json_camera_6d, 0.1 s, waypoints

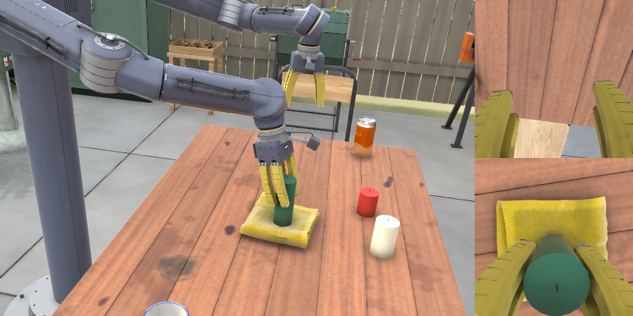R 111 95 1078, 20 93 30, -46 36 -81, 38. L 199 -167 1390, -4 90 44, -100 -2 -6, 81. Camera 1370, 4 -90 -44
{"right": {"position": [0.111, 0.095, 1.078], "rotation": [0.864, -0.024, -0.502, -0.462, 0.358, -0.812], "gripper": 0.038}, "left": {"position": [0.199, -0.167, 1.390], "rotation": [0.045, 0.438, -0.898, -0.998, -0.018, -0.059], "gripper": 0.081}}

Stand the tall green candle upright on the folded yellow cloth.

{"right": {"position": [0.111, 0.090, 1.075], "rotation": [0.868, -0.026, -0.497, -0.458, 0.349, -0.818], "gripper": 0.075}, "left": {"position": [0.199, -0.167, 1.390], "rotation": [0.053, 0.438, -0.897, -0.998, -0.017, -0.067], "gripper": 0.080}}
